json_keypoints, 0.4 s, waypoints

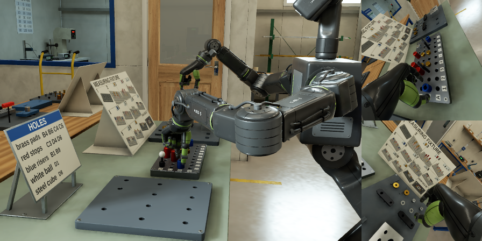R 498 -404 173, 0 1 -100, 97 26 0, 19, tips 15 23 124, 15 71 125, 6 44 74, -10 40 66, -21 39 59. L 452 124 38, 0 0 -100, -45 89 0, 25, tips 15 -18 124, 15 -73 125, 7 -44 65, -10 -42 58, -22 -41 53. Base. Camera 296 1172 399, 14 -96 -22, -99 -15 2
{"right": {"points": [497.9, -404.6, 293.5, 478.7, -409.1, 173.5, 516.4, -398.9, 173.4], "thumb": [14.9, 23.3, 124.1], "index": [15.2, 70.9, 125.3], "middle": [6.5, 43.8, 73.9], "ring": [-9.7, 40.1, 65.6], "little": [-21.4, 39.2, 59.3]}, "left": {"points": [451.9, 123.8, 158.3, 441.3, 144.5, 38.4, 461.8, 103.9, 38.2], "thumb": [15.1, -18.1, 124.4], "index": [15.4, -72.9, 125.2], "middle": [6.9, -44.1, 64.6], "ring": [-9.8, -41.5, 57.8], "little": [-21.9, -40.7, 52.7]}, "base": [0.0, 0.0, 0.000]}

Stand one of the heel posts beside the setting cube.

{"right": {"points": [566.0, -403.7, 228.0, 547.1, -412.5, 107.9, 585.7, -395.2, 108.0], "thumb": [14.8, 20.9, 124.5], "index": [14.7, 73.1, 125.6], "middle": [6.4, 43.9, 74.3], "ring": [-9.8, 40.2, 66.0], "little": [-21.2, 39.3, 59.7]}, "left": {"points": [446.6, 179.6, 198.2, 430.9, 198.5, 78.3, 461.4, 161.3, 78.1], "thumb": [15.1, -16.6, 124.3], "index": [15.5, -77.8, 124.8], "middle": [5.9, -43.6, 72.9], "ring": [-9.8, -41.5, 63.7], "little": [-20.7, -38.2, 57.5]}, "base": [0.0, -0.1, 0.000]}
